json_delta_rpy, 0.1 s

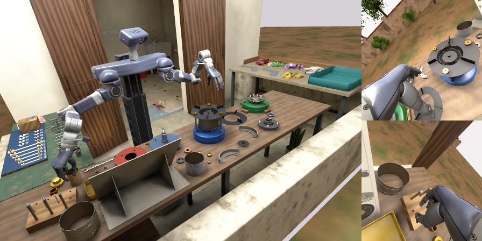R 471 -607 163, 0 1 -100, 47 -88 -1, 10, tips 15 29 124, 15 64 125, 7 44 74, -10 40 66, -22 39 59. L 372 409 293, 0 0 -100, -100 9 0, 96, tips 15 12 123, 21 -106 124, 4 -106 125, -13 -107 122, -28 -104 102. Base. Camera 1378 -570 782, -74 49 -47, 59 80 -9

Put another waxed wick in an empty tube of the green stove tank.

{"right": {"position": {"x": 0.5, "y": -20.4, "z": -9.0}, "rotation": {"roll": 0.1, "pitch": -0.1, "yaw": -2.8}}}
